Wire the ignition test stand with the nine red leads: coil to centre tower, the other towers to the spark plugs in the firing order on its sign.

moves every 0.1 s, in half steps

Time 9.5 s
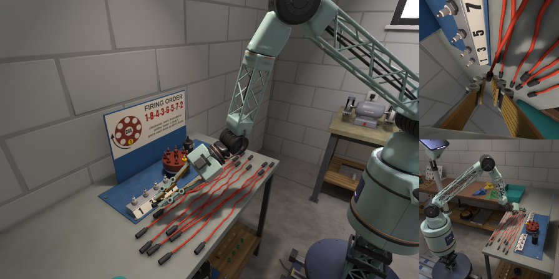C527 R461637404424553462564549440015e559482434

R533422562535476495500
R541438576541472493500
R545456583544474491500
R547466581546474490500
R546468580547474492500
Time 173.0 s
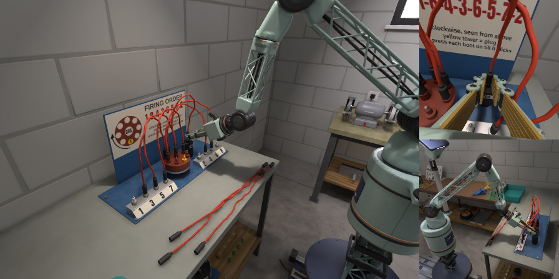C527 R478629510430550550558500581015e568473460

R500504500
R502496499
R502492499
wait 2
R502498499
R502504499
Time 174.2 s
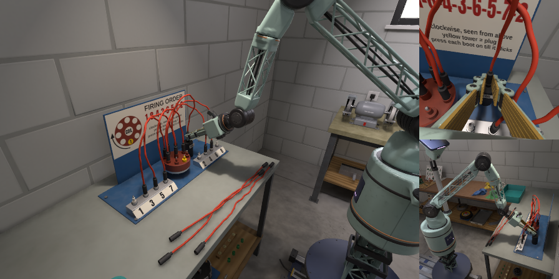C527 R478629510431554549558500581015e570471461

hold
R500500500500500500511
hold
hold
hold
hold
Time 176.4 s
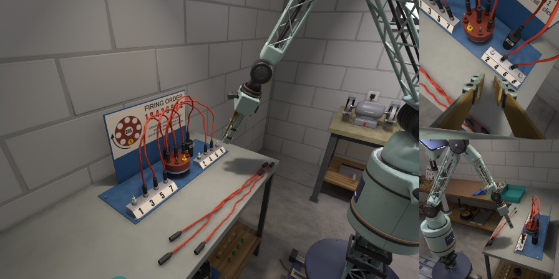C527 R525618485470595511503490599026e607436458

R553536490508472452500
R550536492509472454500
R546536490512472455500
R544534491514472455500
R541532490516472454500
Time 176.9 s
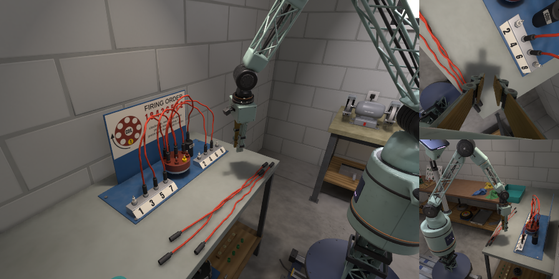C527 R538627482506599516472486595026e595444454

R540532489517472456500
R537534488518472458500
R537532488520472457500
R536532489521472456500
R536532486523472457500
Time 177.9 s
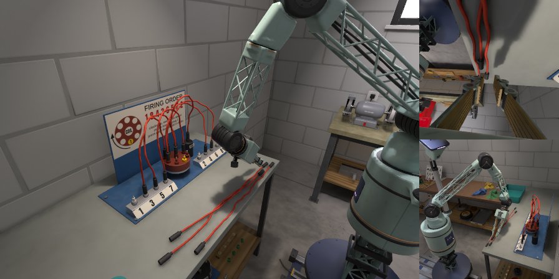C527 R560645475550566556426498568026e560479429

hold
hold
hold
R516506518499502498496
R531510535
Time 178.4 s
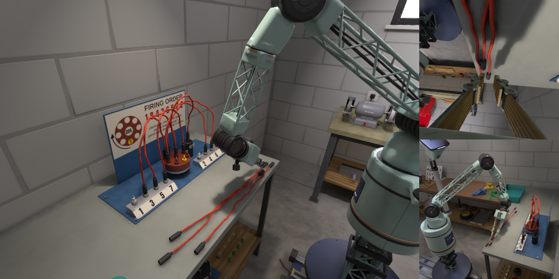C527 R562646476551564557426500567027e559481429

R537516543
R535518540
R531524535
R523524525
R515522516
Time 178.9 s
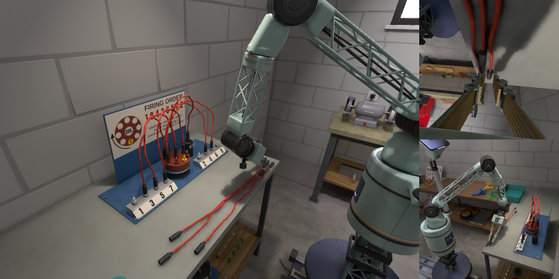C527 R571652486552564556426500568022e558483438

R509520511
R505516504
R501510502500498500477
R500504500
R500500500500500500500
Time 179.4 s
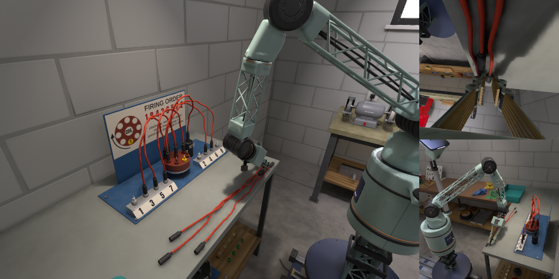C527 R573655488552564557426500567016e556486439

hold
R500500500
hold
hold
hold
R490478506499502503500
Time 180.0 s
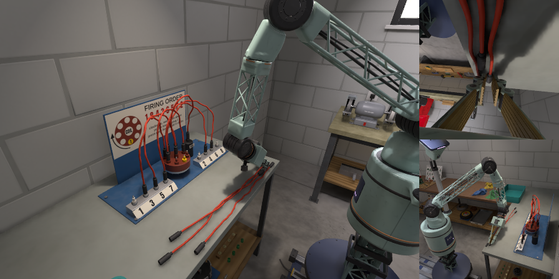C527 R573655488552564557426500567015e556486439

R481456515498506508500
R473440524494516520500
R467438533490524530500
R467444538487530535500
R469454537486534537500
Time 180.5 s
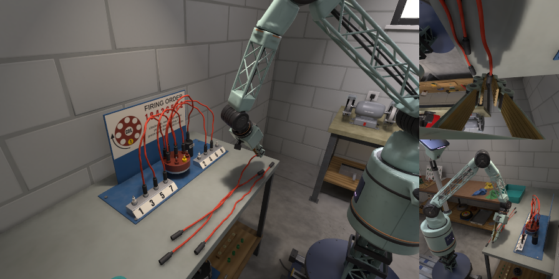C527 R565641495546577544439491579015e571466451

R470462535486534537500
R470466535488534536500
R469470537488534536500
R469472537489534538500
R467472538489534538500
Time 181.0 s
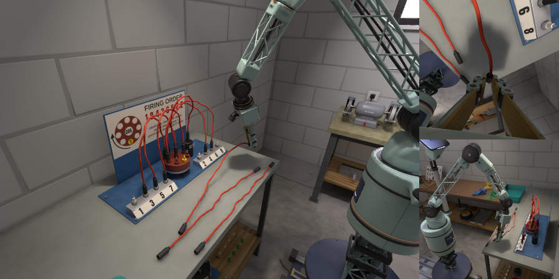C527 R557632504527594522473486595015e590451467

R464474537490532540500
R459478536491532539500
R454478529492534540500
R446480520492534540500
R442482509494532542500
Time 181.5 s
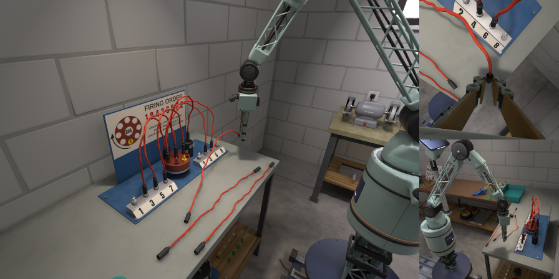C527 R545625513498599510509490599015e605442476

R432488494496532543500
R425492479498532542500
R425496467501528539500
R428500461504526536500
R430502457505524530500
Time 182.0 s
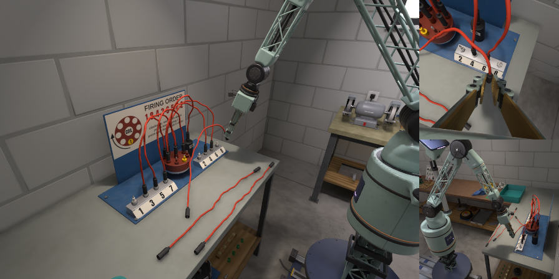C527 R526623508466593515538499592015e605441473

R433500458506520525500
R439500460508516521500
R443500463510516520500
R435504458511518521500
R429508455513516520500
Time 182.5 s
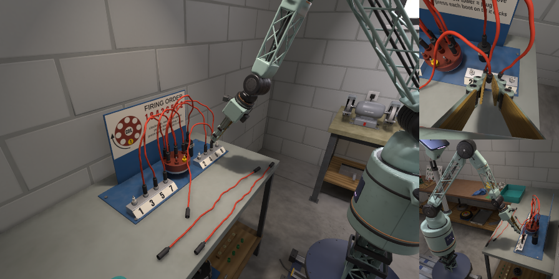C527 R511623499454585527553501585015e595445460

R431510459513510517500
R440514465509506511500
R453522475504502507500
R466528484
R482528490499496503500
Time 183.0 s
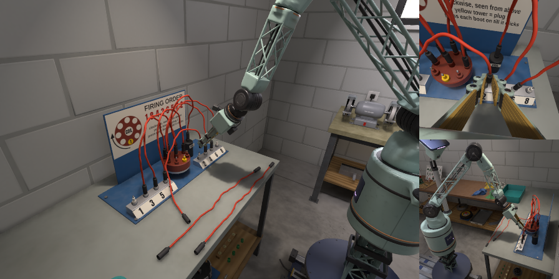C527 R494628490449577538560500580015e583454451

R495522496
R500512500
hold
hold
hold
hold
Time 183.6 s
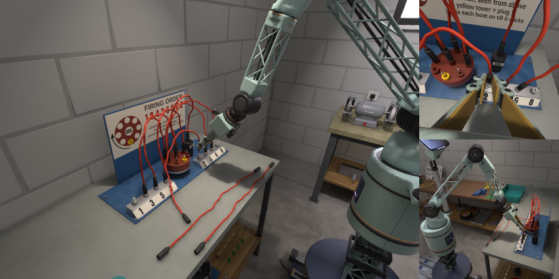C527 R494631490447577537558501581015e580457451

hold
R501502497501500502500
R500504496500500504500
R500508496
R501510497
R500514500
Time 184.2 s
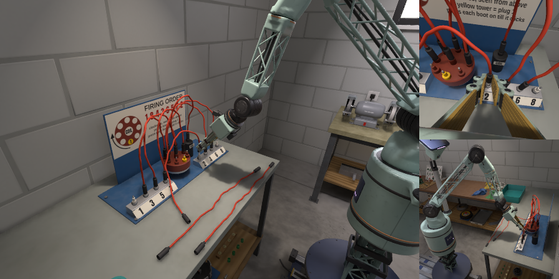C527 R494633489446576537558502581015e579458451

R500516500
R500518500
R502514499
R500508500
R500504500
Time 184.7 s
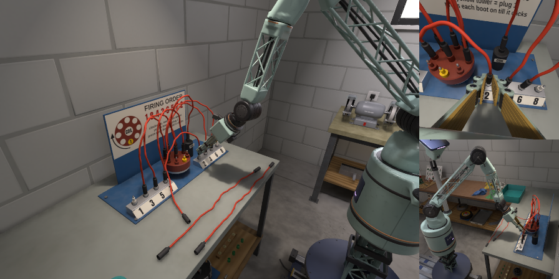C527 R494637489446575537558502581015e576461452

hold
hold
R500512500
R500524500
R500532500
R502532499
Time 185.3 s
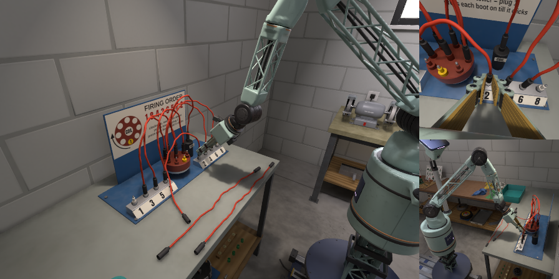C527 R494639489444574538558502581015e574463452

R500536500
R500536500
hold
R500530500
R500518500
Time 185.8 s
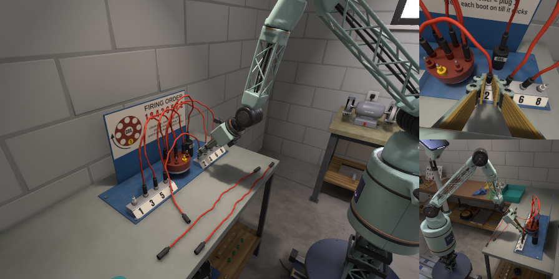C527 R494640489444573539558502581015e573465451

R500504500
R500498500
R500494500
hold
R502494499500500500500
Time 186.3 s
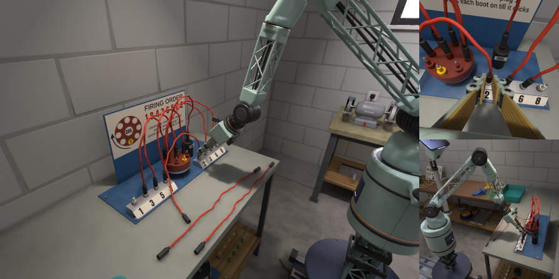C527 R494640489446576537558502581015e574463452

R502500499
R502506499
hold
hold
hold
R500500500500500500500
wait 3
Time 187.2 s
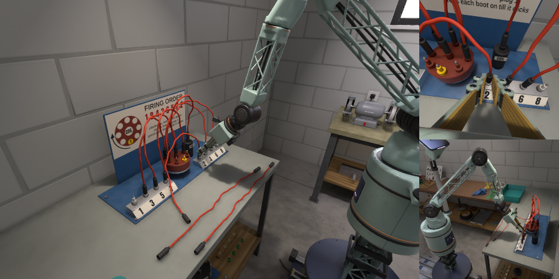C527 R494640489446575537558502581015e574463452

R500500500500500500511
hold
hold
hold
hold
hold
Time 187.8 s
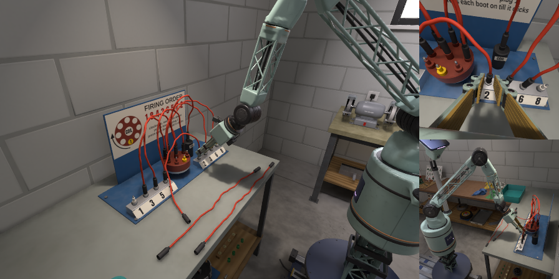C527 R494640489446575537558502581027e574463452

R505492497
R517474489499500498500
R529450479497500499500
R541432471493502500500
R545428462482504497500
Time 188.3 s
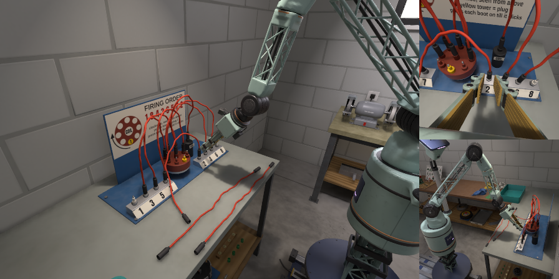C527 R501628484446577535559505581026e583454449

R538440445467508493500
R521464429455510486500
R490492414449510480500
R468512409450508477500
R459520413456506476500
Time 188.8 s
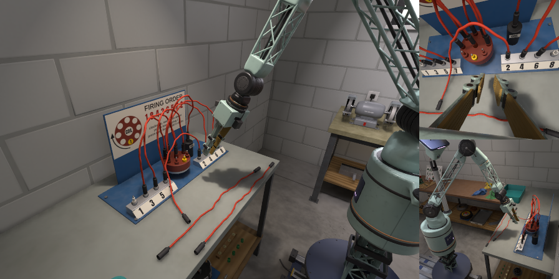C527 R502624463460591506569525568026e594444448

R457514418461504475500
R450508411460504471500
R448520403459504465500
R446526400462504463500
R446526397465502460500
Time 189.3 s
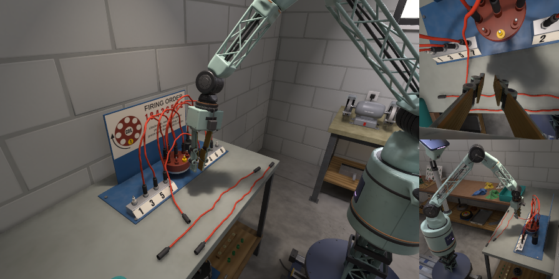C527 R489629439490597478580521556026e579458447

R449528402473500461500
R452530410478500462500
R459532417482500469500
R462534422486498474500
R467534429490496480500
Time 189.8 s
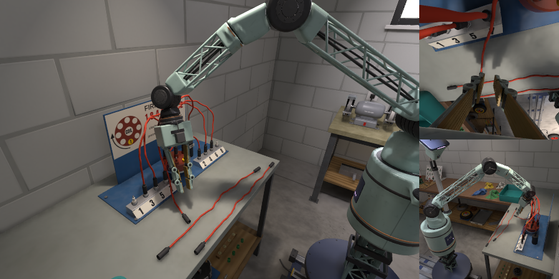C527 R477636416522591465583501555026e556487441

R471536440494494490500
R482528457496496498500
R492516479
hold
R499500498
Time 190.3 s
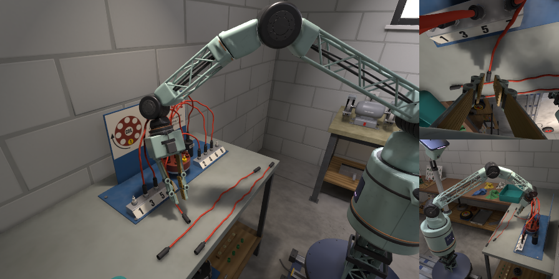C527 R474641409526590465582499558026e550498436

hold
R500500500
R502502499
R511516484496500498500
R522532467492500495500
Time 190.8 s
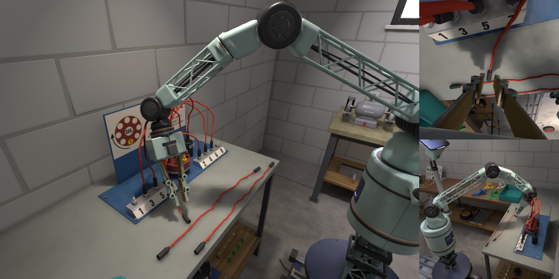C527 R476643406526589463582500557026e550498436

R524542463492502495500
R521542470495502496500
R515538479
R509534487497500499500
R504524495
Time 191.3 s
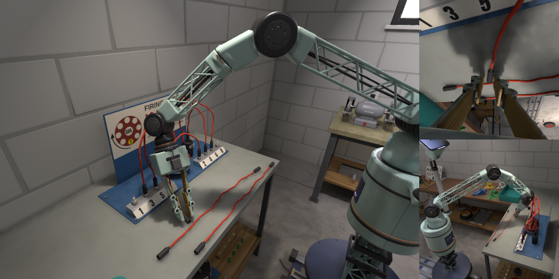C527 R480653400528587459582500557026e547504433

R502516499500500500473
hold
R500500500
hold
hold
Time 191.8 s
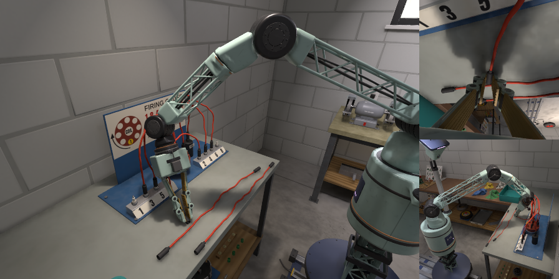C527 R480655400528587459582500557016e546505433

hold
hold
hold
R500476500499500503500
R501448502502500506500
R504426510506498513500
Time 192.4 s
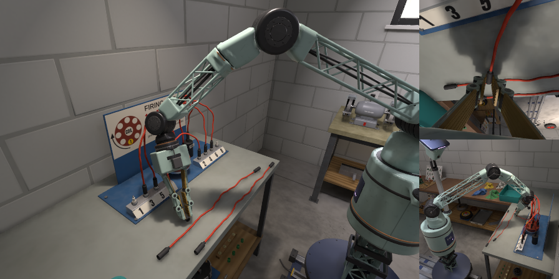C527 R480649400526588459582502557015e549500433

R506420517510496522500
R511424529514492529500
R515434538519492533500
R517448549523492535500
R521454563527488539500
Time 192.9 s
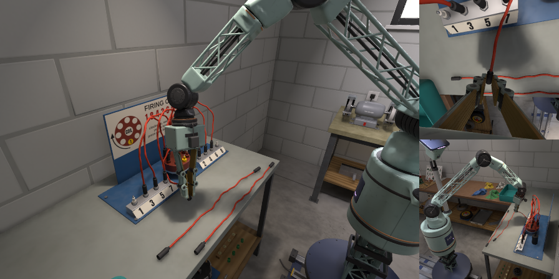C527 R483631409502596471576517562015e568469432

R523460573529486541500
R524466579530486540500
R524472582532486539500
R524474582533484541500
R525476584535484540500
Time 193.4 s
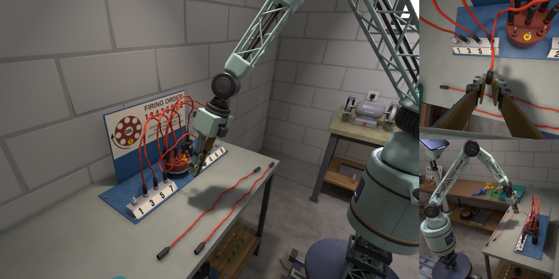C527 R490622430466594493557526578015e588447434

R527478587534484538500
R529482586533484536500
R536490605534484535500
R526482597534488535500
R518484595536490534500
